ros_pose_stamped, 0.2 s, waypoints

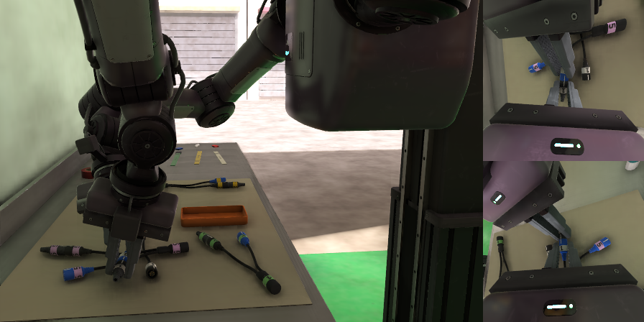R 392 6 858, -15 67 -73, 97 -6 -25, 16. L 390 42 855, 24 -24 -94, -96 5 -26, 15. Base. Camera 292 654 1136, -11 -97 -22, -99 12 0
right_pose: {position: {x: 0.3921, y: 0.0059, z: 0.8581}, orientation: {x: -0.706, y: -0.605, z: -0.175, w: 0.325}}
right_gripper: {position: 0.0160}
left_pose: {position: {x: 0.3905, y: 0.0420, z: 0.8546}, orientation: {x: -0.668, y: 0.724, z: -0.173, w: 0.006}}
left_gripper: {position: 0.0147}
base: {forward: 0.0000, left: 0.0000, turn_left: 0.000}

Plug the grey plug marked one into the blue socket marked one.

right_pose: {position: {x: 0.3917, y: 0.0055, z: 0.8518}, orientation: {x: -0.706, y: -0.605, z: -0.174, w: 0.324}}
right_gripper: {position: 0.0000}
left_pose: {position: {x: 0.3901, y: 0.0420, z: 0.8494}, orientation: {x: -0.668, y: 0.724, z: -0.173, w: 0.007}}
left_gripper: {position: 0.0000}
